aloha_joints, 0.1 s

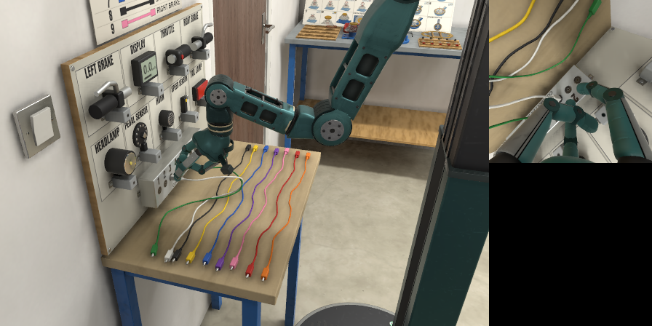R joints -13 14 99 0 -111 -6, 535 112 939, 63 20 -75, 71 24 66, 30, tips 0 30 106, 18 10 152, -18 10 152. Torso joints 778. Base. Camera 116 970 1511, 25 -83 -50, -96 -29 0
[-0.226, 0.236, 1.734, -0.006, -1.945, -0.096, 0.21, 0.000, 0.030, 0.106, 0.018, 0.010, 0.152, -0.018, 0.010, 0.152, 0.778, 0.000, 0.000, 0.000]

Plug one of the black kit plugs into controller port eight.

[-0.253, 0.237, 1.738, -0.002, -1.949, -0.242, 0.20, 0.000, 0.030, 0.106, 0.017, 0.010, 0.152, -0.017, 0.010, 0.152, 0.778, 0.000, 0.000, 0.000]
